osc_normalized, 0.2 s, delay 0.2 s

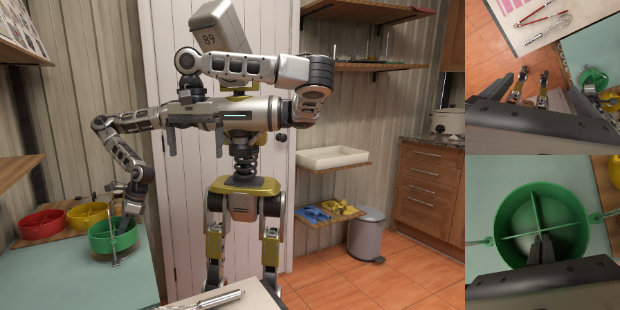R 317 -354 60, 26 -35 -90, -80 -61 0, 3. L 403 -31 364, 0 0 -100, 0 -100 0, 110. Base. Camera 983 212 503, -94 -24 -23, -24 97 -3

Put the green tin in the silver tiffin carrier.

[0.002, 0.000, -0.044, 0.000, 0.000, 0.000, 1.00, 0.000, 0.000, 0.000, 0.000, 0.000, 0.000, -1.00, 0.000, 0.000, 0.000]
